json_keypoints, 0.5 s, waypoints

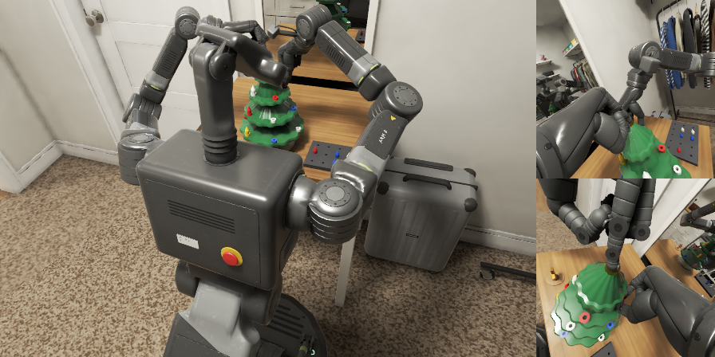R 540 69 1023, -17 9 -98, 73 68 -6, 2, tips 16 33 124, 16 55 125, 6 45 62, -10 43 56, -22 41 51. L 499 110 1118, 9 -58 -81, -67 56 -48, 0, tips 21 -44 80, 17 -51 125, 6 -44 74, -10 -40 66, -22 -39 60. Base. Camera -391 -315 1596, 64 32 -70, 39 -92 -7
{"right": {"points": [560.9, 57.7, 1140.8, 532.6, 61.2, 1023.7, 548.4, 76.0, 1022.4], "thumb": [15.6, 33.5, 123.6], "index": [16.2, 55.4, 125.4], "middle": [6.5, 44.9, 62.5], "ring": [-10.4, 43.1, 55.6], "little": [-22.0, 41.3, 50.6]}, "left": {"points": [487.6, 180.1, 1214.8, 492.2, 115.9, 1113.1, 505.7, 104.7, 1122.8], "thumb": [21.3, -43.8, 80.3], "index": [16.7, -50.9, 125.3], "middle": [6.1, -43.6, 74.4], "ring": [-9.8, -39.9, 66.5], "little": [-22.5, -39.1, 59.9]}, "base": [0.0, 0.0, 0.000]}

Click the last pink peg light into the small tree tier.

{"right": {"points": [561.2, 58.7, 1139.0, 533.0, 62.3, 1022.0, 547.6, 76.0, 1020.6], "thumb": [15.6, 32.4, 123.6], "index": [16.2, 56.4, 125.4], "middle": [6.4, 44.7, 63.3], "ring": [-10.1, 42.5, 55.7], "little": [-21.4, 40.8, 51.0]}, "left": {"points": [490.7, 178.2, 1208.2, 494.1, 115.0, 1105.8, 507.7, 103.7, 1115.2], "thumb": [20.6, -43.7, 80.4], "index": [15.9, -52.3, 124.9], "middle": [6.1, -43.2, 74.4], "ring": [-10.0, -39.7, 66.8], "little": [-22.4, -39.1, 59.8]}, "base": [0.1, -0.1, 0.000]}
